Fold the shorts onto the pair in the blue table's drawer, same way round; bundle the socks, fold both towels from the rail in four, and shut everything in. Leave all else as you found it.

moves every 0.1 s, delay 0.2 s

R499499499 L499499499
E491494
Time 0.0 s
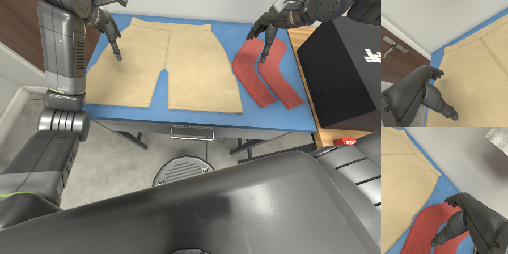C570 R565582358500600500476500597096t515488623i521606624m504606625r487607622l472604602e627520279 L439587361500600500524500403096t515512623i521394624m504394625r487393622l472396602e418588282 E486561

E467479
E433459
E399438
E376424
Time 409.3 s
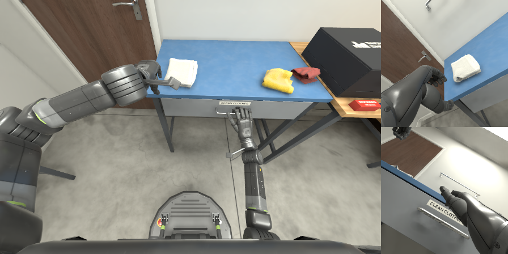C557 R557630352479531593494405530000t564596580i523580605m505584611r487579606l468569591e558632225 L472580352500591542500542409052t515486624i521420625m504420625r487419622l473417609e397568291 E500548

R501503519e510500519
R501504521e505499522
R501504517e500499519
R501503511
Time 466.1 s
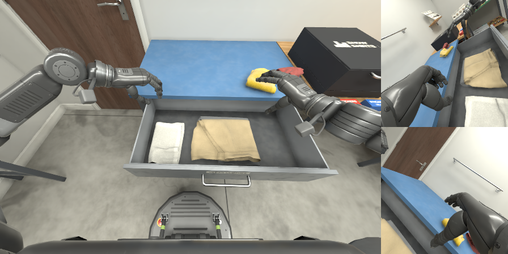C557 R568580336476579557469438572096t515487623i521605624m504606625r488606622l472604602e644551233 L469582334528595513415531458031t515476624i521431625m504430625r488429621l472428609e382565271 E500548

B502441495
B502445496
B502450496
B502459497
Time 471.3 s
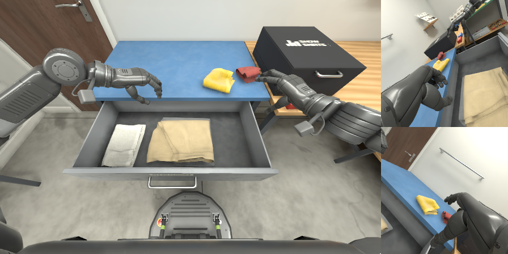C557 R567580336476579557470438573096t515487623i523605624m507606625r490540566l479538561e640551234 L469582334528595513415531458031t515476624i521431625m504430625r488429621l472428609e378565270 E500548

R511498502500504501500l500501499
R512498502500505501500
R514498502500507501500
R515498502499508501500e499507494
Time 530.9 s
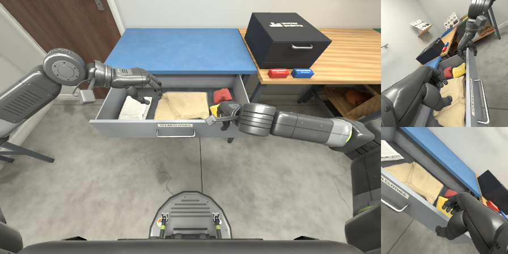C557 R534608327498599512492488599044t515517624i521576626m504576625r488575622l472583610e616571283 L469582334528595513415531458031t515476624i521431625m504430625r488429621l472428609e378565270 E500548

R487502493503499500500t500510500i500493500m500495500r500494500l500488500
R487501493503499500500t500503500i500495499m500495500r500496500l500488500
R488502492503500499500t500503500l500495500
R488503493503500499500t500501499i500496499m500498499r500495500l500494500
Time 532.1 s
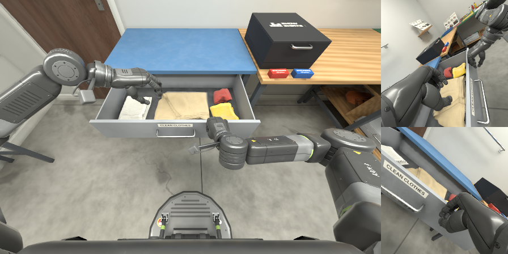C557 R523620322497596529492471595003t515536624i521553626m504555625r487552622l473554609e606584286 L469582334528595513415531458031t515476624i521431625m504430625r488429621l472428609e378565270 E500548

hold
Rt501508498i500495498m500497499
Rt501514495i499491496m500496498
R501499504503500500500t501513495i499492497
R501500510505500500500t501504499i499497499m500499500
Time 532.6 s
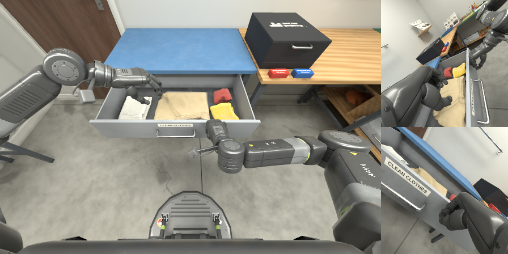C557 R523623322497595533491467594000t515541624i521551626m504550625r487551622l473553609e606585285 L469582334528595513415531458031t515476624i521431625m504430625r488429621l472428609e378565270 E500548

R501501512506500501500t501502499
R501501512507500501500i500497499
R501501512507500501500t500502499m500500499
R501501514506500501500m500503501
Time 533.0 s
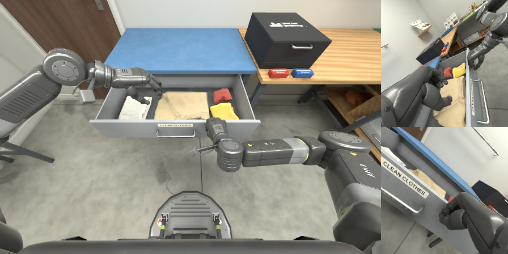C557 R523623326497592538492462592000t515542624i521552626m504550625r487551622l473553609e606585285 L469582334528595513415531458031t515476624i521431625m504430625r488429621l472428609e378565270 E500548

R501501519506500501500r500501500
R501501521507500500500e500497502
R501501522507499500500
R501500521506499501500t500504498i500497499
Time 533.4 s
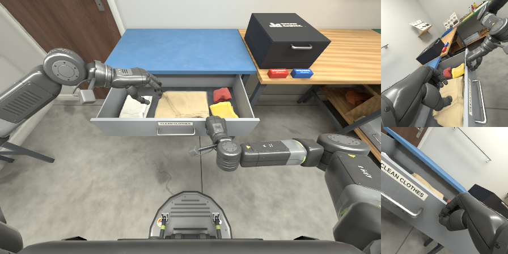C557 R523624331496588547492453588000t515540624i521551626m505545623r488549621l473553609e607587285 L469582334528595514415531458031t515476624i521431625m504430625r488429621l472428609e378565271 E500548

R501500521506499501500
R501499521507500501500m499505501
R501499521507499501500i499498499
R501499522507499501500m499505502
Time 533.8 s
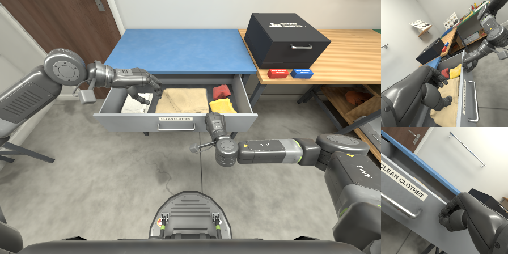C557 R523624339495583556491444582000t515540624i522550625m505545623r488548621l473553609e606587285 L469582334528595513415531458031t515476624i521431625m504430625r488429621l472428609e378565271 E500548

R502498523506500501500e498497504
R502498525505500501500
R502498526504499501500
R502498526504499501500
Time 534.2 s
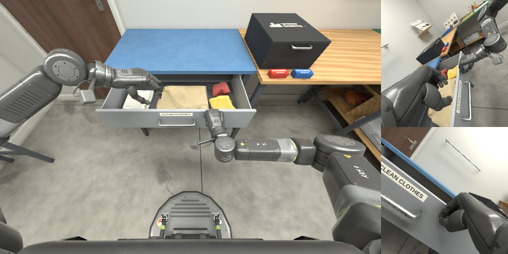C557 R523624346493577564492436576000t515539624i521550625m504544622r488547620l473553609e605588285 L469582334528595513415531458031t515476624i521431625m504430625r488429621l472428609e378565271 E500548

R502498526505500500500
R502497526505500500500e494498506
R502497526505500501500e495497506
R502497526505499501500e494498506
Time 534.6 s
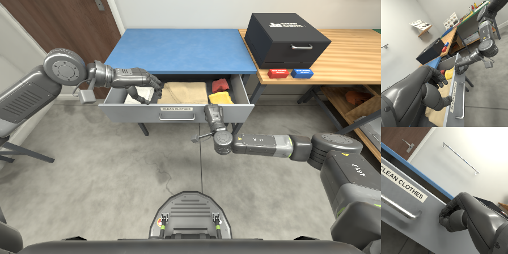C557 R523624355492573568492431572000t515539624i521550625m504544622r488547620l473553609e604588286 L469582334528595513415531458031t515476624i521431625m504430625r488429621l472428609e378565271 E500548

R502497526506499501500t501504499e494499505
R502497526505500501500m499507503
R502496526505500501500
R502496526505500500500
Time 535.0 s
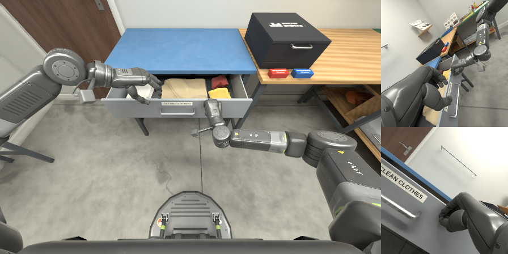C557 R523624364491568573492426567000t515539624i521550625m504543622r488547620l473553609e601588288 L469582334528595513415531458031t515476624i521431625m504430625r488429621l472428609e378565270 E500548

R502496527504500500500
R502496528503500501500e491496509
R502495529e490495509
R502495529502499500500e489496509
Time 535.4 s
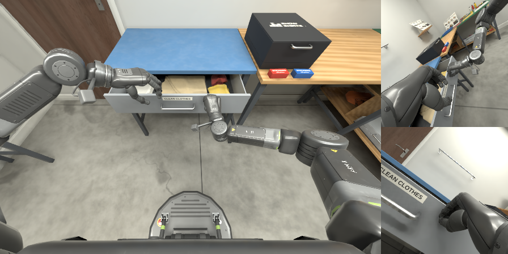C557 R523625373490563577492423563000t515539624i521549625m504544622r488547620l473553609e598589289 L469582334528595513415531458031t515476624i521431625m504430625r488429621l472428609e378565270 E500548

R502495528503499500500t500504498m499506503e489496508
R502495527
R502495527502500500500
R502495528502500501500i501500500
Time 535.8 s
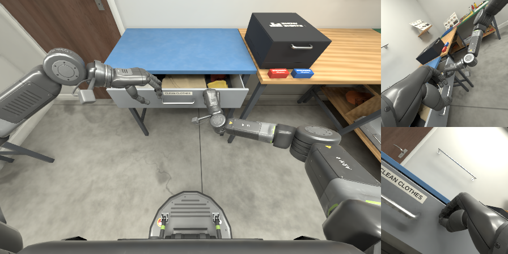C557 R523624384489561579492421560000t515538624i521549625m504544622r488547620l473553609e594588292 L469582334528595513415531458031t515476624i521431625m504430625r488429621l472428609e378565270 E500548

R502495528502500501500
R502495528502500500500i500501500
R502495528502500500500e482495510
R502495527502500500500
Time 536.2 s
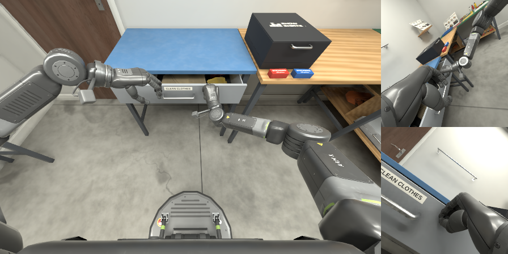C557 R523624394489559580492420559000t515538624i521548624m504544622r488547620l473553609e588588295 L469582334528595513415531458031t515476624i521431625m504430625r488429621l472428609e378565270 E500548

R502494524t500504499
R502494519m500506503
R502494517
R502495517501500501500
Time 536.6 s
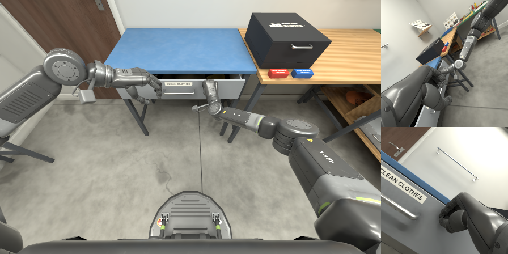C557 R523624403489558581491419557000t515538623i521549624m504544622r488547620l473553609e582587298 L469582334528595513415531458031t515476624i521431625m504430625r488429621l472428609e378565270 E500548

R501495518
R501495517
R501495512t500504499
hold
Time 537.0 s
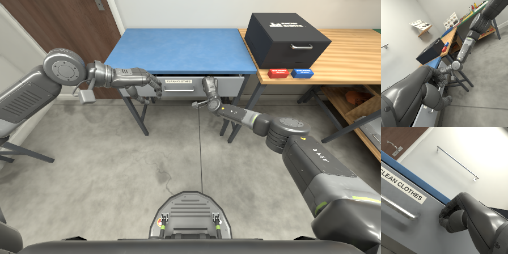C557 R523624409488557581492418557000t515538624i521548624m505544622r488547620l473553609e576587300 L469582334528595513415531458031t515476624i521431625m504430625r488429621l472428609e378565270 E500548

Ri501501501
hold
hold
R501496503
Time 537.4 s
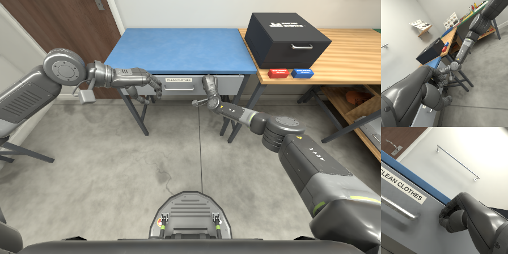C557 R523624411488557581492418557000t515538624i521548624m505544622r488548620l473553609e574587300 L469582334528595513415531458031t515476624i521431625m504430625r488429621l472428609e378565270 E500548

hold
Rt500503498
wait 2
R501496504
R501496506t500504499
R501496508
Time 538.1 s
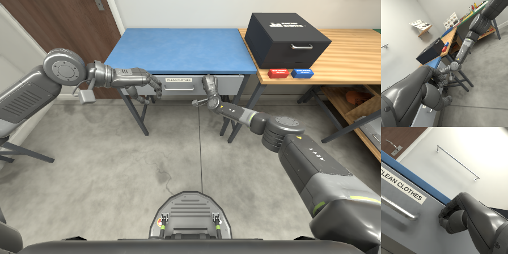C557 R523624411488557581492418557000t515538623i521548625m505544622r488548620l473553609e574587300 L469582334528595513415531458031t515476624i521431625m504430625r488429621l472428609e378565270 E500548

R501496509
R501496508
R501496508
R501496508
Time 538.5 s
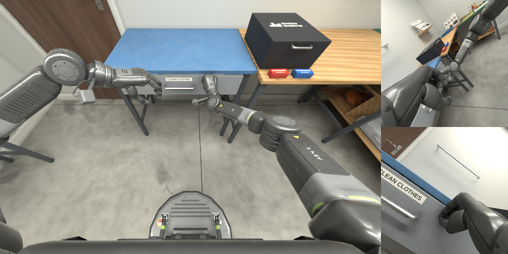C557 R523624413488557581492418557000t515538623i521548625m505544622r488548620l473553609e572587301 L469582334528595513415531458031t515476624i521431625m504430625r488429621l472428609e378565270 E500548

R501496508
R501496507
R501496507
hold
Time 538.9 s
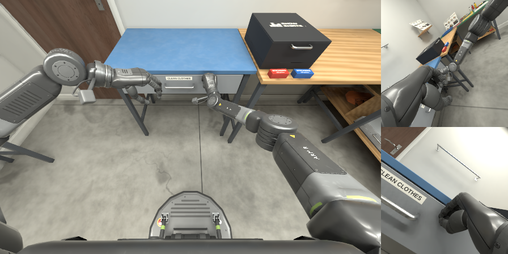C557 R523624415488557581492418557000t515538623i521548625m505544622r488548620l473553609e569586301 L469582334528595513415531458031t515476624i521431625m504430625r488429621l472428609e378565270 E500548

R501496504
Ri500502500
hold
hold
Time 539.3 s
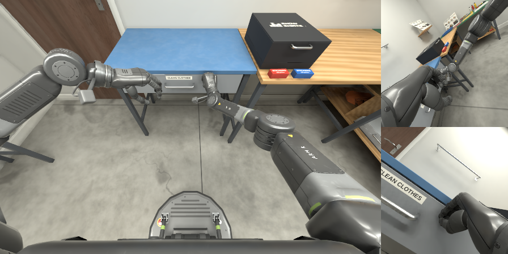C557 R523624417488557581492418557000t515538623i521548625m505544622r488548620l473553609e567586302 L469582334528595513415531458031t515476624i521431625m504430625r488429621l472428609e378565270 E500548

R501496503
R501496504
R501496505
R501496506
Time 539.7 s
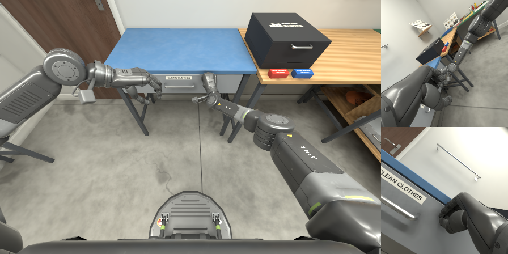C557 R523624417488557581492418557000t515538623i521549624m505544622r488548620l473553609e567586302 L469582334528595513415531458031t515476624i521431625m504430625r488429621l472428609e378565270 E500548

Ri500502501
hold
hold
R502496495499500500500t500503499i500503501r499505502 Lt500505500i500494500m500495500r500495500l500495500
R503494486t500499500i501507502m499510503l500503500e528497498 Lt500508500i500492500m500492500r500492500l500492500
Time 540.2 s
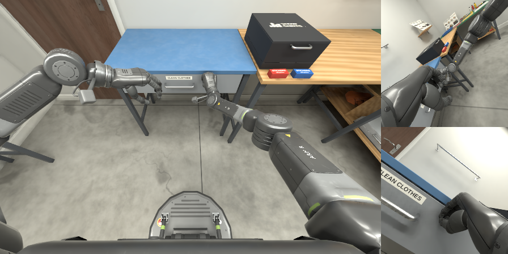C557 R523624417489557581492418556000t515538623i521548624m505543622r488546620l473553609e565586302 L469582334528595514415531458031t515476624i521431625m504430625r488429621l472428609e378565271 E500548

R503494479498499500500t499495500i501508501m500508501r500508501l500505500 Lr500494500
R503494475498499500500t500494501i500508501m500509501r500508500 Lr500497500
R503494474t500496501m500506501l500505500
R503495475498500500500t500496501i499505500m500506501r500505500l500506500 Lt500502500i500498500m500498500r500498500l500498500
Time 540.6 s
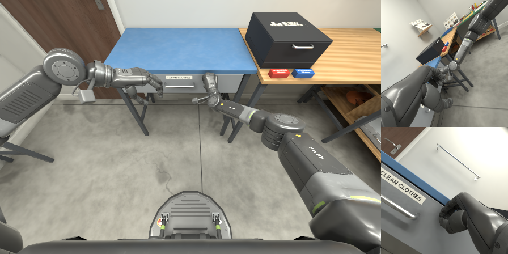C557 R523623411489558580492419558001t515537623i522554626m504552625r487553622l473556609e575585300 L469582334528595513415531458045t515483624i521423625m504423625r488423621l472420609e378564269 E500548

R504494478497500500500t500492501i500509500m500509500r500509500l500507500 Lt500507500i500492500m500493500r500493500l500493500
R506491480496500499500t500488500i500513499m500512499r500509500l500511500 Lt500513500i500487500m500488500r500487500l500488499
R507490480495500499500t500485500i500516500m500513500r500513500l499517500e521488496 Lt500516500i500484500m500484500r500484500l500487497
R507489481495500500500t500483500i500517500m500515500r500515500l500515500e520486497 Lt500517500i500484500m500483500r500486500l500487495
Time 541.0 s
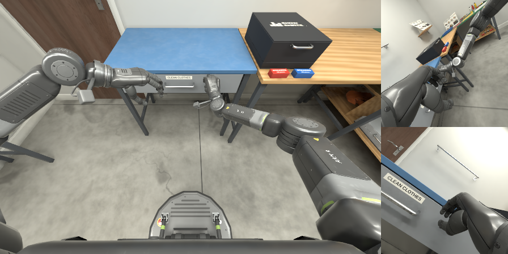C557 R525621402489561579492421560016t515530624i521562626m504561625r488562622l473563609e586585297 L469582334528595513415531458052t515486624i521420625m504420625r487419621l472417609e378564270 E500548

R506489481495499500500t500483500i500517500m500517501r500520500l500517500 Lt500516499i500487500m500484500r500484500l500489495
R507491480495499499500t500482500i500517500m500518500r500516501l501515498 Ll500492496
R507489481495500499500t500483500i500514500m500520500r500517500l501514496 Li500495499m500495500
R507490481495500499500t501485499i500513499m500520499r500519500l501510496
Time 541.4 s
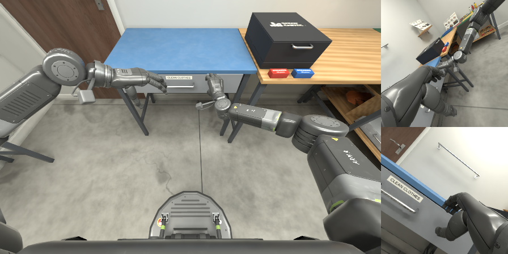C557 R527617393489567574491425566056t515511624i521583626m504580626r487581622l472583610e595580295 L469582334528595513415531458094t515507624i521399625m504399625r487399622l472400604e378565270 E500548

R506490481495500499500t501484496i500516496m500519497r500520497l500514493
R507490481495500500500t500484493i500518492m500515494r500517494l500515491
R507490480495500500500t501482490i499515491m500516491r500514492l499516489e514487495
R507490481496500499500t500482489i500517488m500518488r500513491l498515488e513486495
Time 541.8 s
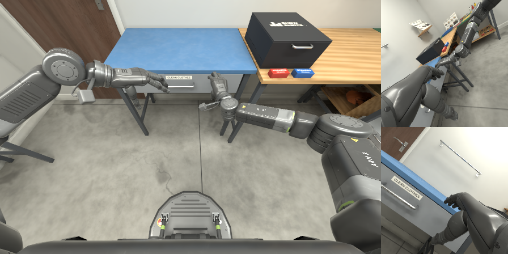C557 R530613385490572569490430571096t515490623i521603625m504605625r487605622l473600605e602576293 L469582334528595513415531458096t515512623i521394624m504394625r487393622l472396602e378564270 E500548

R506489481496500499500t499485489i500516488m500512491r500514489l497514486
R506490481495500499500t499491492m500509492r500510492
R506490481495500500500r500508494l498506493
R507490481495500500500r500504497
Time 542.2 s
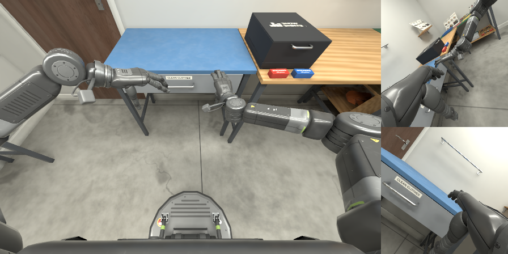C557 R533610377491576564489435576096t515467611i521625611m504626612r487623611l471619590e608571290 L469582334528595513415531458096t515512623i521394624m504394625r487393622l472396602e378565270 E500548

R507489481495500499500
R507489480495500499500
R506490480495500499500e510487494
R507490481495500499500e509486494
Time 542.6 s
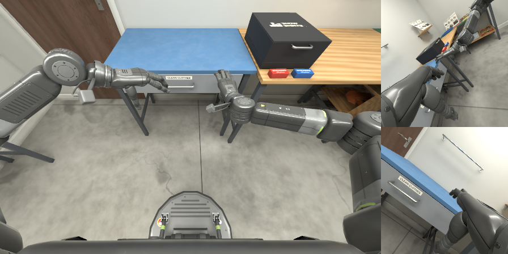C557 R536606369492581558489441580096t515464607i521630607m504630608r487631605l469624584e613567287 L469582334528595513415531458096t515512623i521394624m504394625r487393622l472396602e378565270 E500548

R506490481495500499500e510488493
R506491481495500500500e510490492
R506491481495500500500
R506491482495500499500
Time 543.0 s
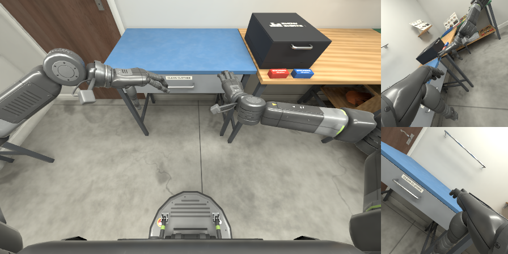C557 R538602361493585552488447584096t515464607i521630607m504630608r487631604l469625584e617562284 L469582334528595513415531458096t515512623i521394624m504394625r487393622l472396602e378565270 E500548

R504493488
hold
hold
hold
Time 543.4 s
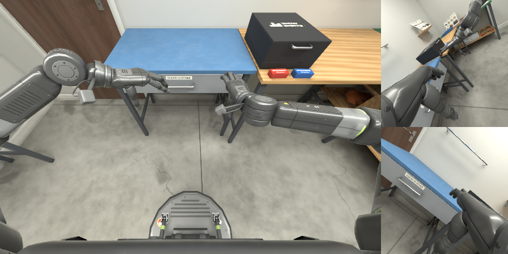C557 R540599354493588547487453587096t515464607i521630607m504630608r487631604l469625584e621559281 L469582334528595513415531458096t515512623i521394624m504394625r487393622l472396602e378565270 E500548

hold
hold
hold
hold
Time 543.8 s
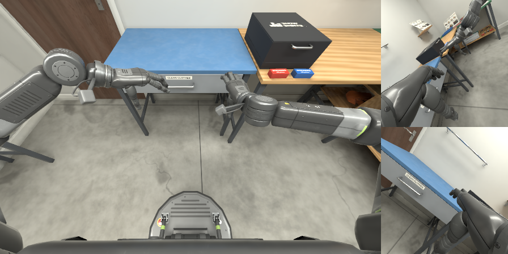C557 R540599353493588547487453587096t515464607i521630607m504630608r487631604l469625584e621559281 L469582334528595513415531458096t515512623i521394624m504394625r487393622l472396602e378565270 E500548

hold
hold
hold
hold
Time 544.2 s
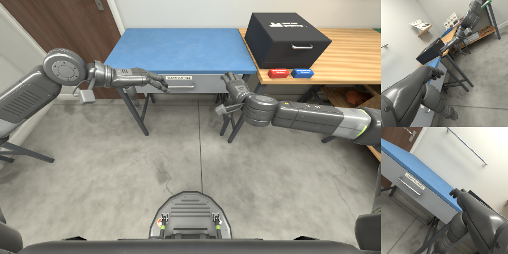C557 R540599354493588547487453587096t515464607i521630607m504630608r487631604l469625584e621559281 L469582334528595513415531458096t515512623i521394624m504394625r487393622l472396602e378565270 E500548

hold
hold
hold
hold
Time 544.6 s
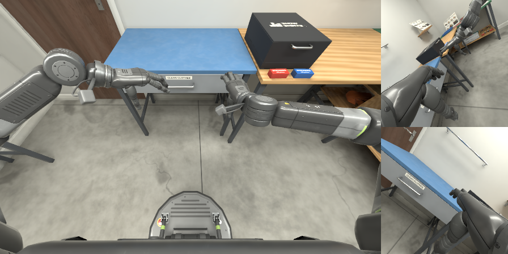C557 R540599354493588547487453587096t515464607i521630607m504630608r487631604l469625584e621559281 L469582334528595513415531458096t515512623i521394624m504394625r487393622l472396602e378565270 E500548

done
